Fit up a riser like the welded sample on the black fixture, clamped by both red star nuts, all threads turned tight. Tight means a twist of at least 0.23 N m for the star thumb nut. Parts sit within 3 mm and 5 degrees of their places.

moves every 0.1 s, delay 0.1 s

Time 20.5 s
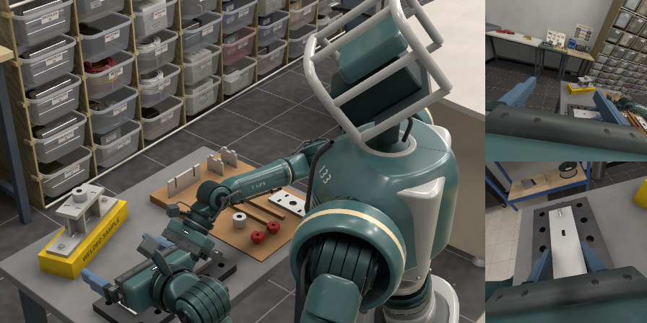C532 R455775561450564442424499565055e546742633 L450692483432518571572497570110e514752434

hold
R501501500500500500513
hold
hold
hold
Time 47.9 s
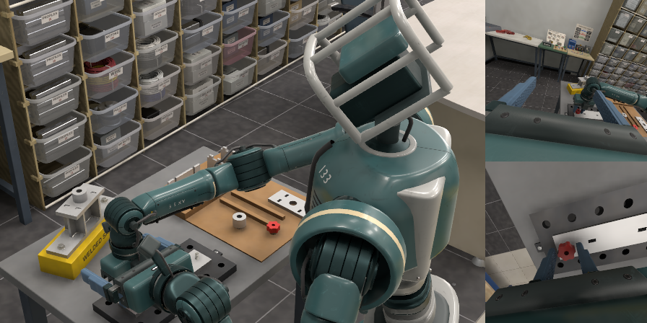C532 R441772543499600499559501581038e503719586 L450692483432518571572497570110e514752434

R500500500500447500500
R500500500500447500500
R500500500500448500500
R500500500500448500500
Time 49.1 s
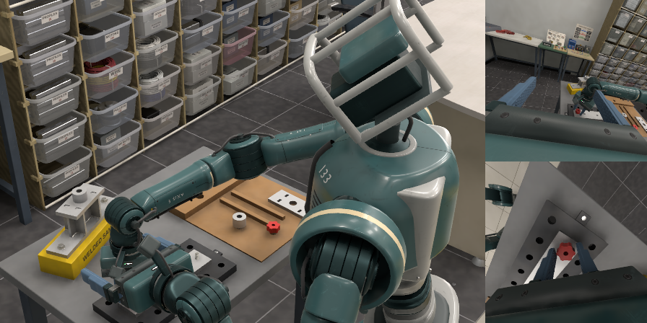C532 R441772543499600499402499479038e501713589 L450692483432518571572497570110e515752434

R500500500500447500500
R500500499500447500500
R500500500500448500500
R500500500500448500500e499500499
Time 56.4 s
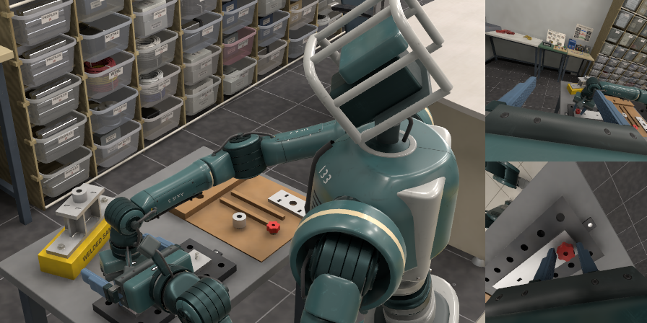C532 R441772543499600499413499450039e501712589 L450692483432518571572497570110e514752434

R500500500501448500500
R500500500500448500500
R500500500500451500500
R500500500500470500500
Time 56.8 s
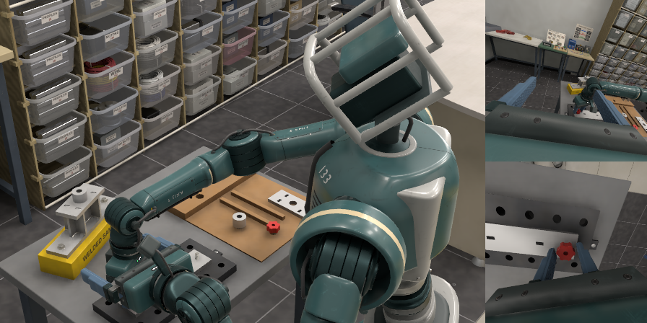C532 R441773543499600499474499403039e500710589 L450692483432518571572497570110e514752434

R500499500500490500500
R500500500
hold
R500500500500500500461
hold
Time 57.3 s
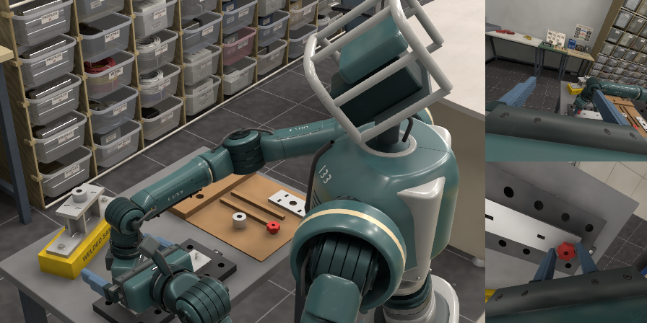C532 R441772543499600499492499400039e500710590 L450692483432518571572497570110e514752434

hold
R500500500
R500500500500504500500
R500500500500523500500
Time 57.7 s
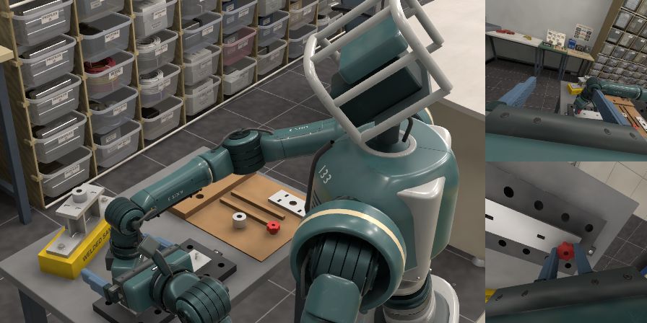C532 R441772543499600499492499400028e500710590 L450692483432518571572497570110e514752434

R500500500500542500500
R500500500500550500500e502506499
R500500500499552500500
R500500499499552500500
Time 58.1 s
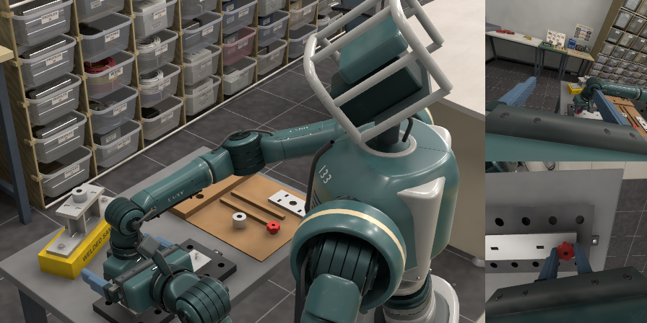C532 R441772543499600499443499418028e501711589 L450692483432518571572497570110e514752434

R500500499499552500500
R500500499499552500500
R500500499499552500500
R500500499499552500500
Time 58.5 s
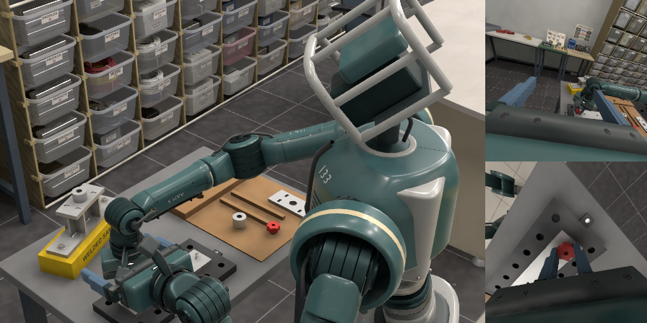C532 R441773543499600500401499484028e501713589 L450692483432518571572497570110e514752434

R499500499499552500500
R499500499499552501500e501507498
R499500499499552501500
R499500499500552501500
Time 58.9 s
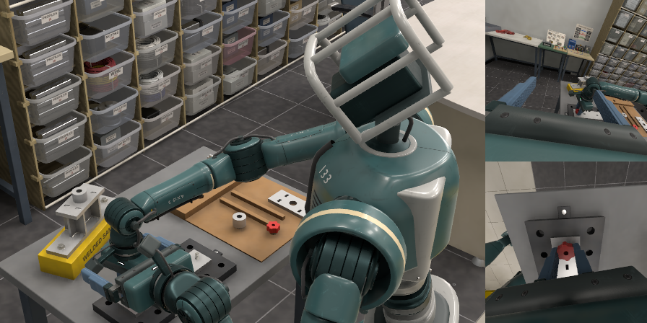C532 R441773543500600499420500560028e502714588 L450692483432518571572497570110e514752434

R499500499500552501500
R499500499500552501500
R499500499500552501500
R499500499500552501500
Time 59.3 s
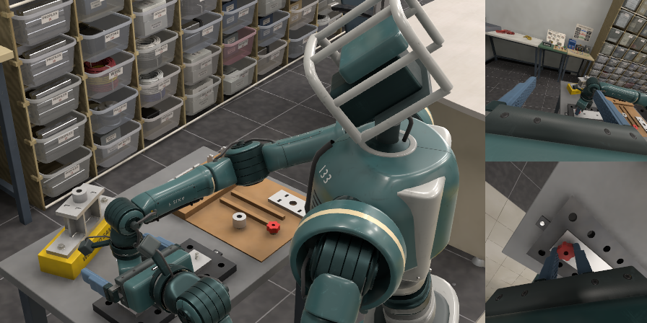C532 R441773543500600499487501599028e502716588 L450692483432518571572497570110e514752434

R499500499500552501500
R499500499500552501500e503508496
R499500499500552500500
R499500499500552500500
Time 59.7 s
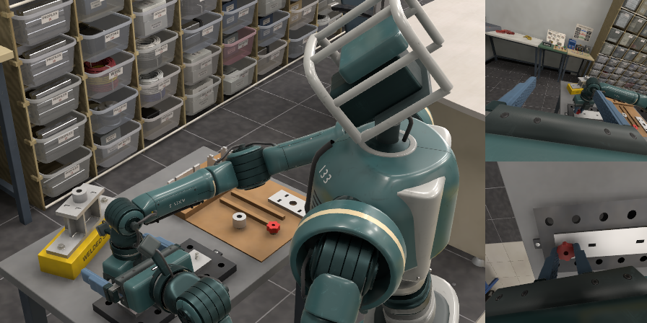C532 R441773543500600499562501578028e503719586 L450692483432518571572497570110e514752434

R499500499500552500500
R499500499500552500500
R499500500500549501500
R499500500500532501500
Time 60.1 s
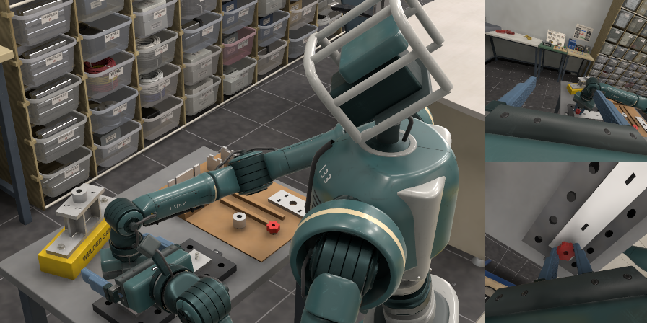C532 R441773543500600499599500512029e504721585 L450692483432518571572497570110e515752434

R500500501500512500500
hold
hold
hold
R500500500500501500514
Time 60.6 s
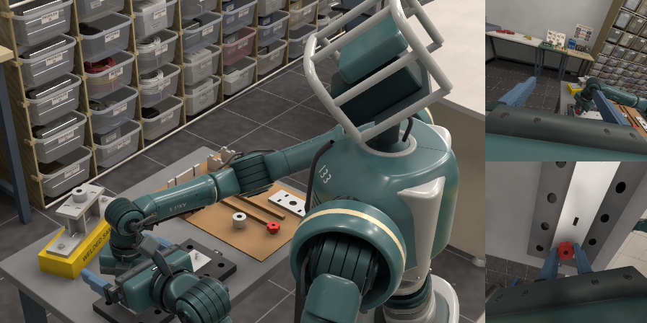C532 R441773543499600499599501485028e504722584 L450692482432518571572497570110e515752434

hold
hold
hold
hold
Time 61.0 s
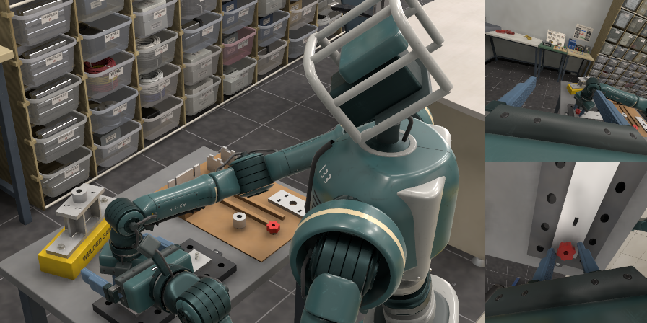C532 R441773543499600499599501484042e504722584 L450692483432518571572497570110e515752434

hold
R500493500500500500508
R501486501500498500500
R509485508500489500500
R518488517500480500500
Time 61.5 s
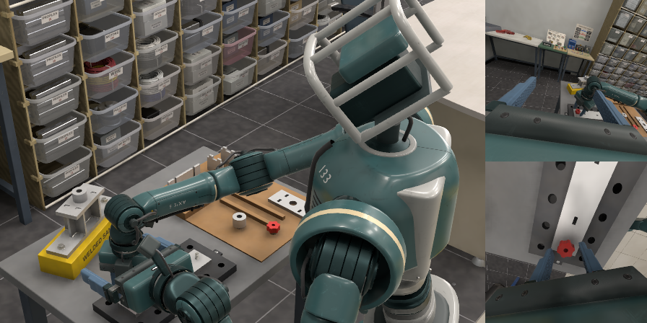C532 R441770543499600499599501485050e504721585 L450692483432518571572497570110e515752434

R526492525500471500500
R532494529500465499500e515512544
R535496531500463499500e516504548
R535497532500463499500e518496550
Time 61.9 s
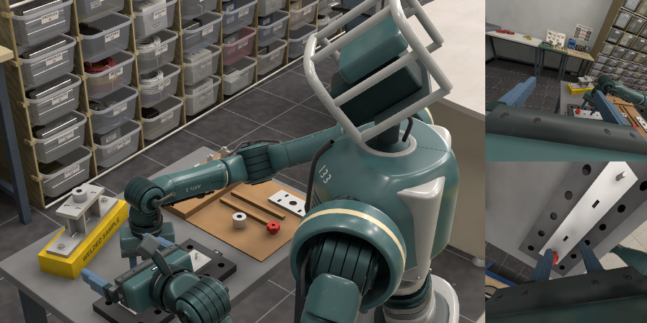C532 R452765553499600499597502526050e508725602 L450692483432518571572497569110e514752434

R536498533501463499500
R536499532500462499500
R535499532500462499500
R535499532500463499500
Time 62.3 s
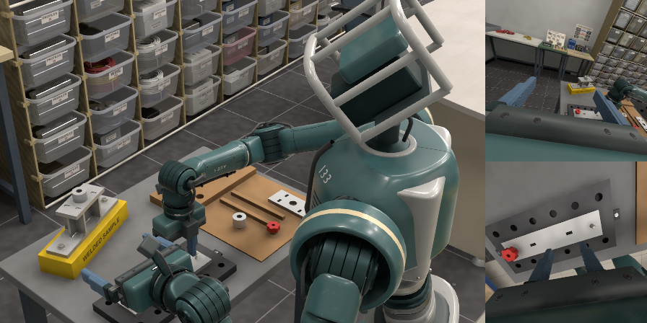C532 R467764567499600499567502574050e517723623 L450692483432518571572497569110e514752434

R536500532500463499500
R536501532500463499500
R535502532500463499500
R535502532500463499500
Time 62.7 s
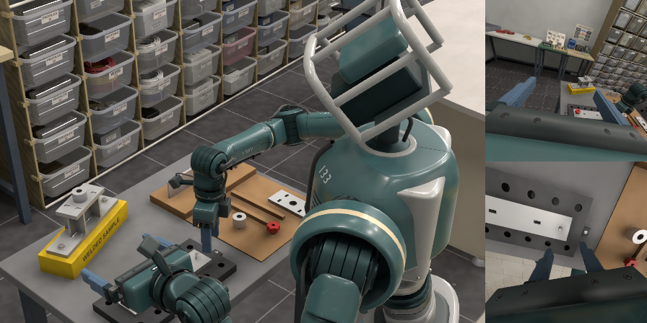C532 R483764582499600500516501599050e531720639 L450692483432518571572497569110e514752434

R535502532500463500500
R535503532500463500500
R535504532500463499500
R534506531500463499500
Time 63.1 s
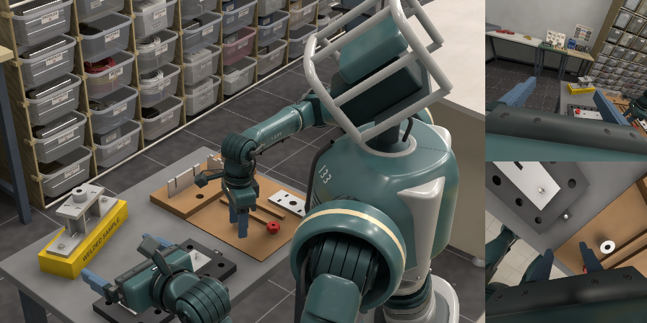C532 R498765596498600500460500592050e549715652 L450692483432518571572497569110e514752434

R533508530500464500500
R531510528500466500500
R524512522501471500500
R516513514501479499500
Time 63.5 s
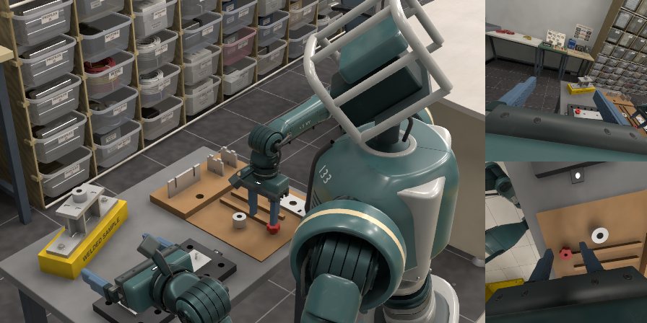C532 R513769610498600500418499558050e570707659 L450692483432518571572497569110e514752434

R507508507500489499500
hold
R500500500
R500500500500500500500
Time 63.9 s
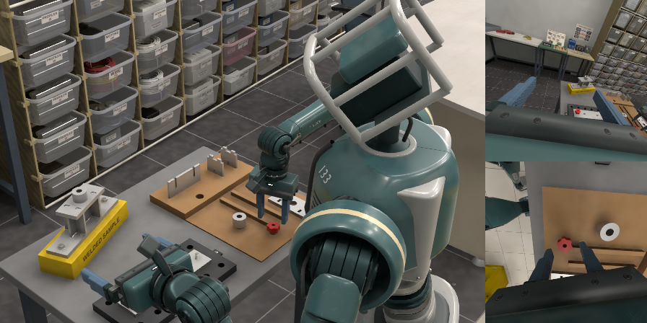C532 R517772614499600500408499540050e576705659 L450692483432518571572497570110e514752434

hold
R500501500500500500492
R501508499
R501514499
R501515499
R501513499
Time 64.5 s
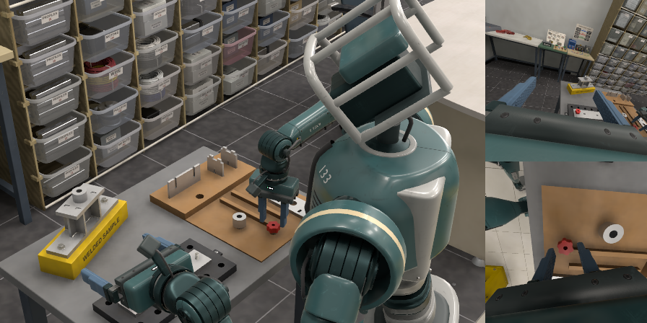C532 R517775613499600500408499540042e575706659 L450692483432518571572497570110e514752434

R500508500
hold
hold
hold
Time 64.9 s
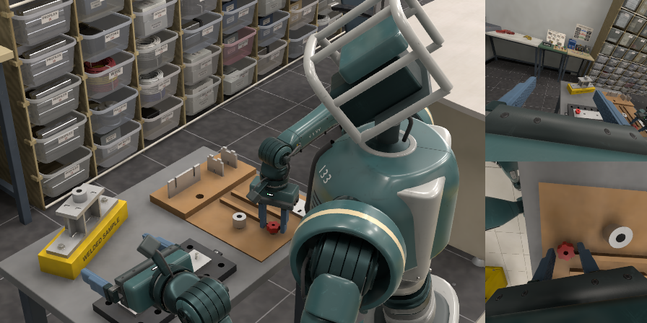C532 R517779613499600500408499540042e575708659 L450692483432518571572497570110e514752434

R500500500500500500460
R500500500500500500460
R500500500500500500460
hold
hold
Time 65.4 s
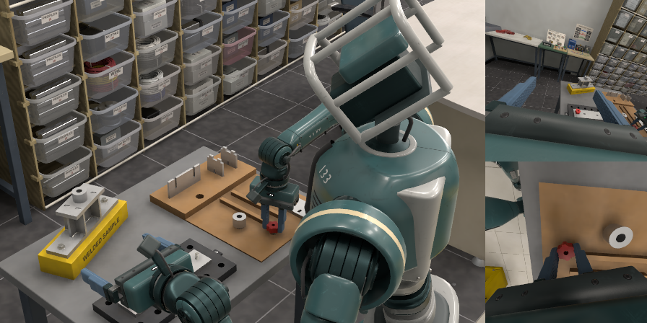C532 R517779613499600500408499540029e575708659 L450692483432518571572497570110e514752434

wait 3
R500493500
R498485499500497500500
R491483494500486500500
R484485489500473500500
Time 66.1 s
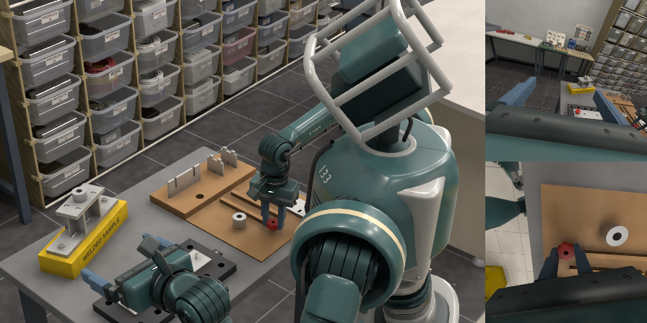C532 R517776613499600500408499538028e575707659 L450692483432518571572497570110e514752434

R480487485500466500500
R477489483500465500500
R476491483500465500500
R476493483500465500500
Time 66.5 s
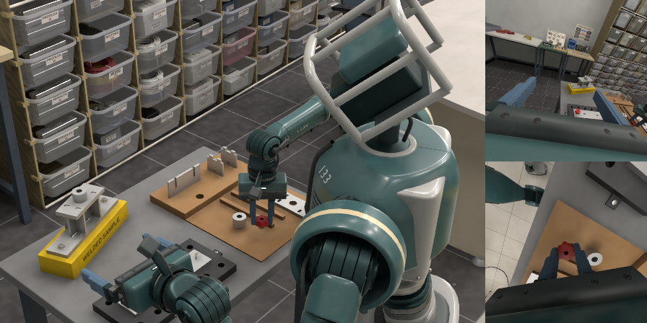C532 R509770607499600500400499492028e564710658 L450692483432518571572497570110e514752434

R476494483500464500500
R475494482500464500500
R475494482500465500500
R476495482500465501500
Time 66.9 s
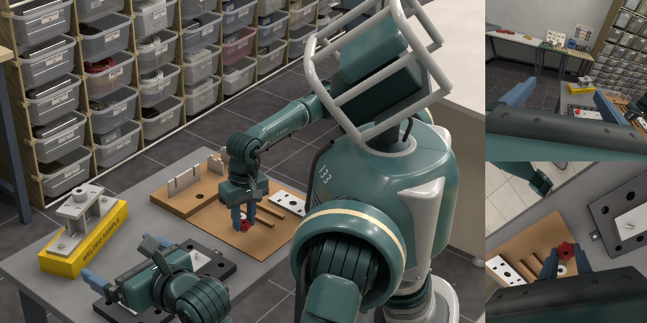C532 R498767599499600500419499441028e550712653 L450692483432518571572497570110e514752434

R476495483500464501500
R475496483500464500500
R475497482500464500500
R475497482500465501500
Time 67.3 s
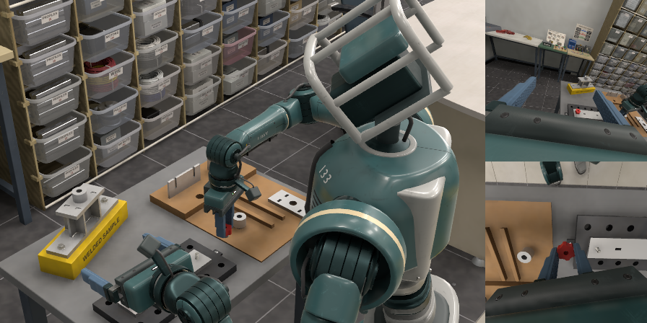C532 R487765591499600500462499407028e537712647 L450692483432518571572497570110e514752434

R476499482500465501500
R477501484500466500500
R481504487500471500500
R487506490500478501500
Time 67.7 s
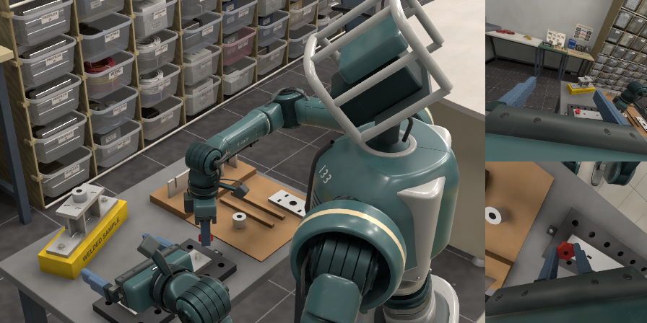C532 R476764583499600499515500401028e526711640 L450692483432518571572497570110e514752434

R493504495500488501500
R498501499
hold
hold
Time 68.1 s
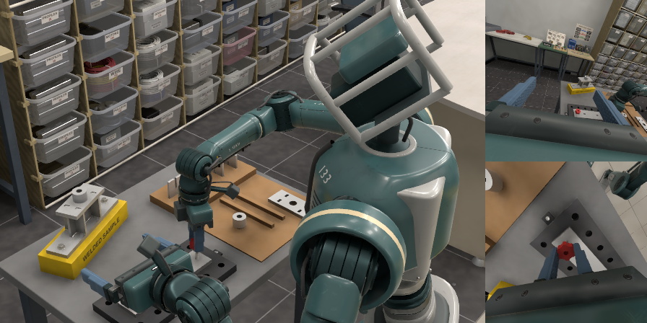C532 R473766580498600499535500406028e523711637 L450692483432518571572497570110e514752434

R500503500500500499500
R500507500
R500507499
R500504499
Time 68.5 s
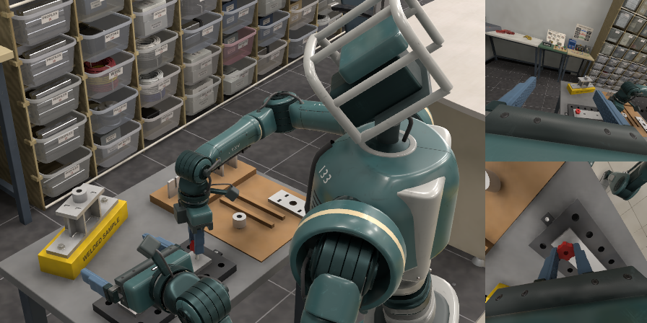C532 R473768580499600499535500406028e523711637 L450692483432518571572497570110e514752434

R500503500
R500503500
hold
R500501500
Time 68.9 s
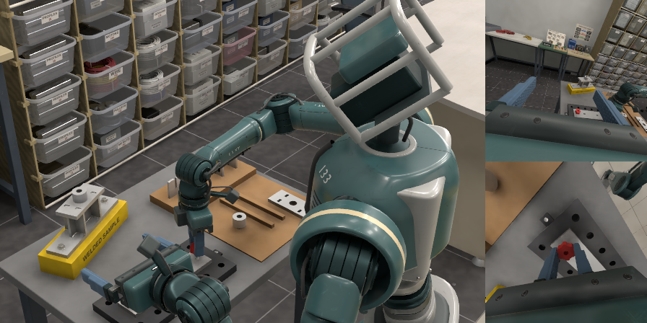C532 R473769580499600499535500406028e523712637 L450692483432518571572497570110e514752434

hold
hold
R500502500
R500504500
R500505500
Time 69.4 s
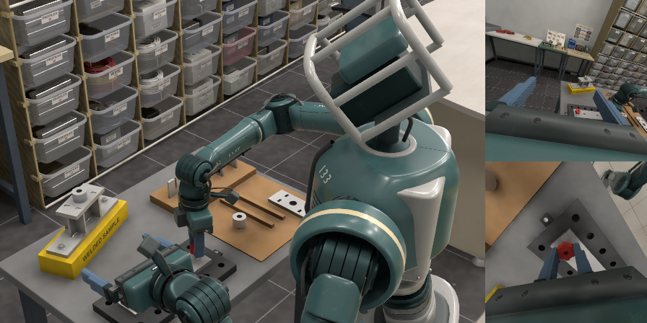C532 R473770580499600499535500406028e523712637 L450692483432518571572497570110e514752434

R500504500
hold
hold
R500501500500522500500
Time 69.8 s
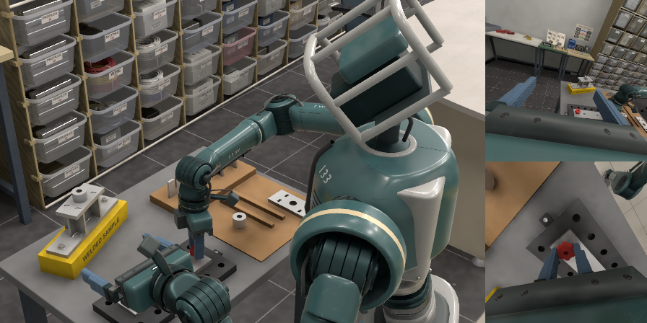C532 R472771580499600499535500406028e523713636 L450692483432518571572497570110e514752434

R500501500500543500500
R501501500499551500500
R501501499499552500500
R501501499500551500500
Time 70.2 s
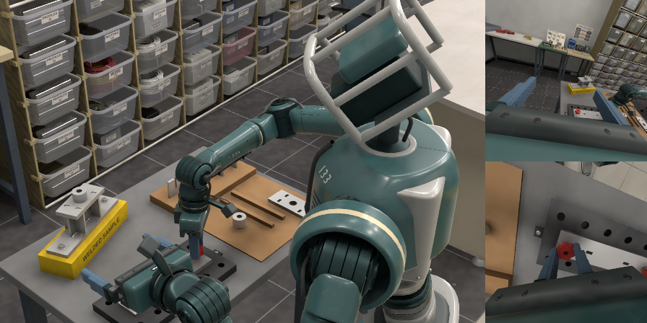C532 R472771581499600499474499403028e524715636 L450692483432518571572497570110e514752434

R500501499500551500500
R500501499499552500500
R500501499499552500500
R500501499500552500500
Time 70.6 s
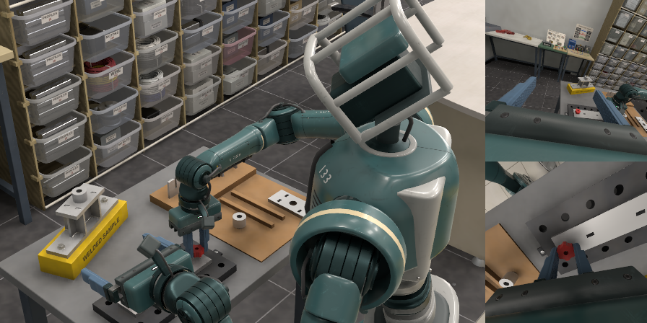C532 R472771581499600500414499450028e525718635 L450692483432518571572497569110e514752434

R500501499499552500500
R500501499499551500500
R500501498500551500500
R500501498500552500500
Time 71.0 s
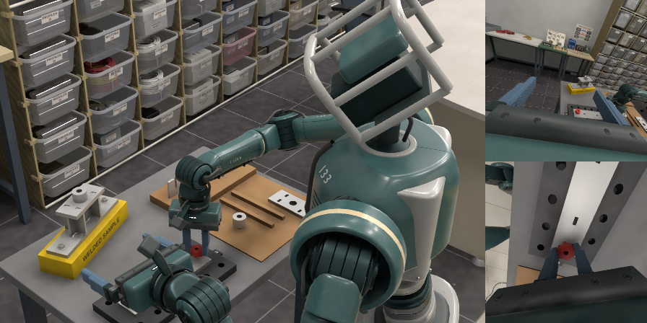C532 R473771581499600499403499525028e526722634 L450692483432518571572497570110e514752434

R500501498499552500500e504514494
R500501498499551500500
R500501498500551500500
R500501498500552500500
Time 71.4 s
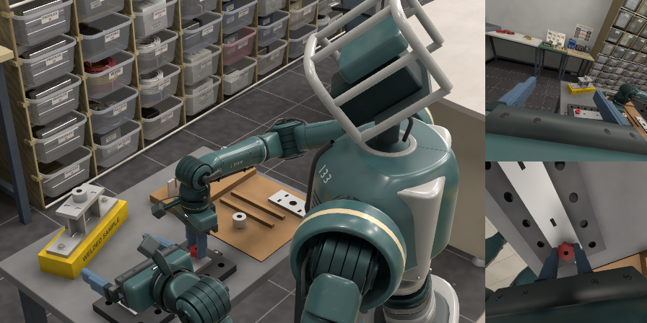C532 R473771581499600500449500586028e527727632 L450692483432518571572497570110e514752434

R500501498499552501500e502508496
R500501498499551501500e501504498
R500501498500551500500
R500501499499552500500e500500499
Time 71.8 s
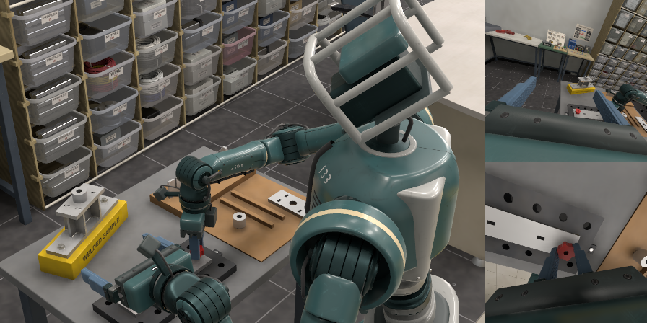C532 R473771581499600500525501597028e528730630 L450692483432518571572497570110e514752434

R500500499499552500500e500498501
R500500499499551500500e499498501
R500500499499551500500
R500500499499551500500e500500500
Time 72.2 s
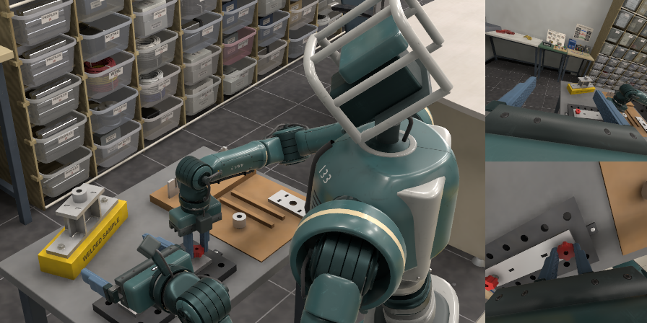C532 R473771581499600500586501550028e528730630 L450692483432518571572497570110e515752434

R500500499499551500500
R500500499499551500500
R500500499500548500500
R500500499500530500500
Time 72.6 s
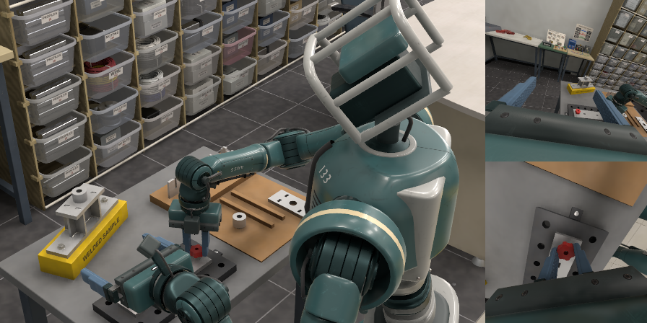C532 R472771581499600499597501475028e529733629 L450692483432518571572497570110e514752434

hold
hold
hold
R500500499500500500510
hold
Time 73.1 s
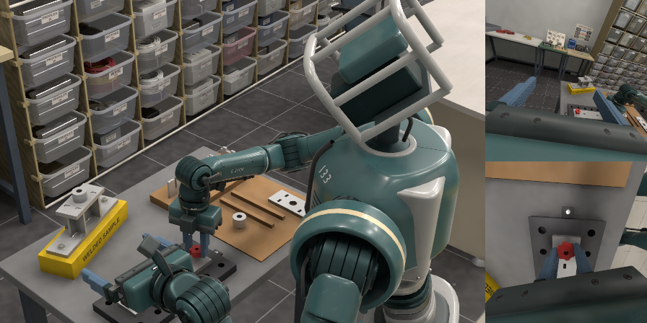C532 R472771581499600500591501459028e529734628 L450692483432518571572497570110e514752434

hold
hold
R500500500500487500500
R500500500500466500500
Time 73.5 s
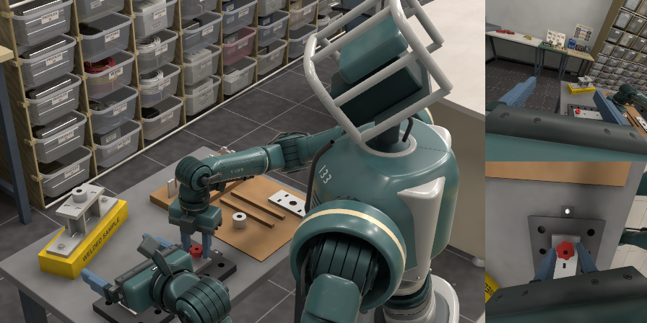C532 R472771580499600500591501458038e529735627 L450692482432518571572497570110e514752434

R500500501500453500500
R500500501500448500500
R500500500500447500500
R500500500500448500500
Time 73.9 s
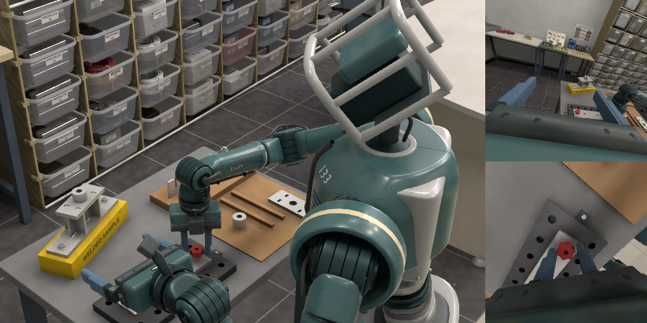C532 R473771580499600500598501521038e528730630 L450692483432518571572497570110e514752434

R500500500500448500500
R500500500500448500500
R500500501500448500500
R500499501500448500500
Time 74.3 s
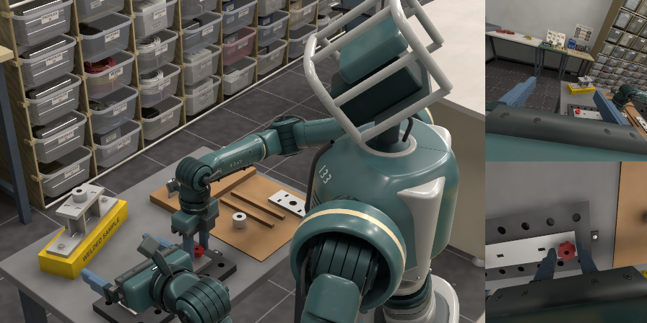C532 R473772580499600500553501585038e526725633 L450692483432518571572497570110e514752434

R500499500499447500500
R500500500500447500500
R500500500500448500500
R500500500500448500500
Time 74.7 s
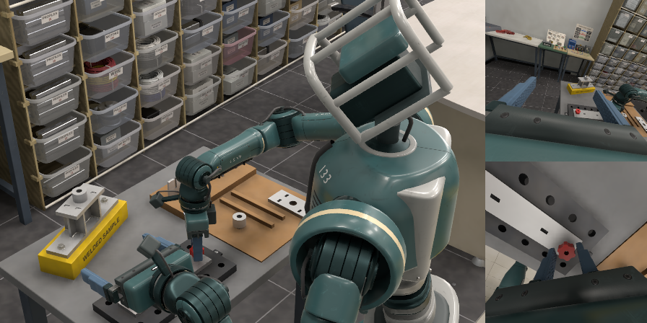C532 R473771580499600499475500597038e525720635 L450692483432518571572497570110e514752434

R500500500500448500500
R500500500500448500500
R500500500500448500500
R500500501500448500500
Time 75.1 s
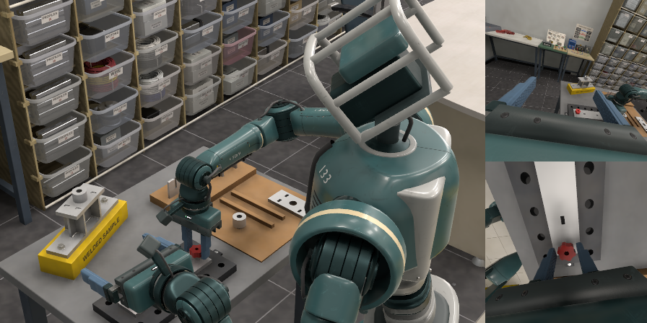C532 R473771580499600499413499549038e524716636 L450692483432518571572497570110e514752434

R500500501500447500500
R500500500500447500500
R500500500500448500500
R499500500500448500500
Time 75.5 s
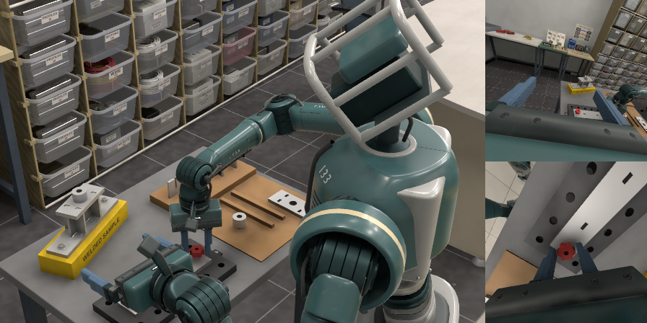C532 R473771580499600499404499471038e523713637 L450692483432518571572497570110e514752434

R500500500500448500500
R500500499500447500500
R500500500500447500500
R500500500500448500500
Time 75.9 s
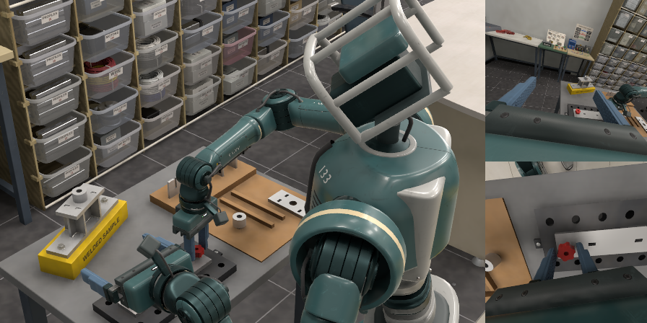C532 R473771580499600499455499411038e523709637 L450692483432518571572497570110e514752434

R500500500500460500500
R500499500500481500500
R500500500
hold
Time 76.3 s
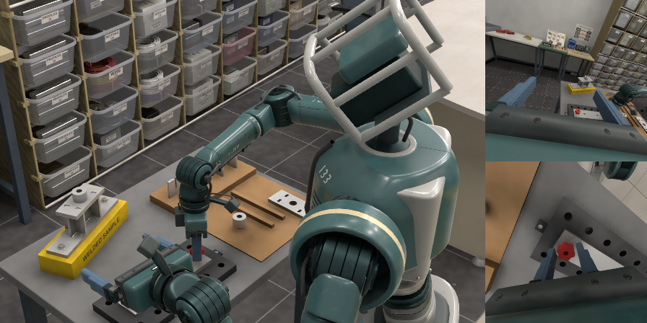C532 R473771580499600499510499400038e522707637 L450692483432518571572497570110e514752434

hold
R500500500500500500461
hold
hold
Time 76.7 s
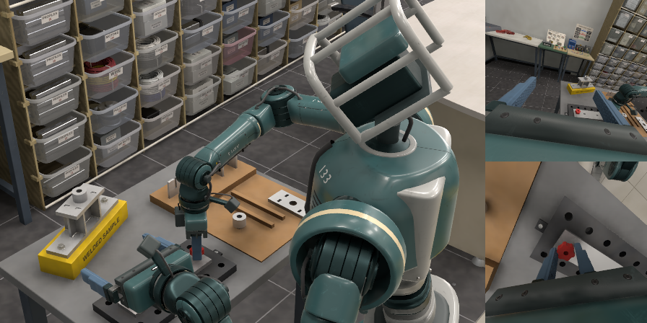C532 R472771580499600499510499401029e522707637 L450692483432518571572497570110e514752434

hold
R500500500500512500500
R500500500500533500500
R500500500500548500500
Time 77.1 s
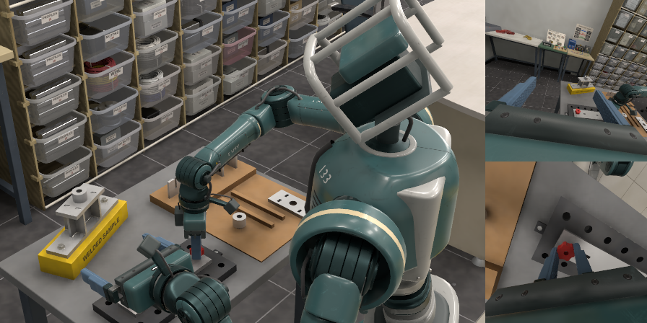C532 R472771580499600499496499400028e522708637 L450692483432518571572497570110e514752434

R500500500500552500500
R500500500500552500500
R500500500500552500500
R500500500500552500500
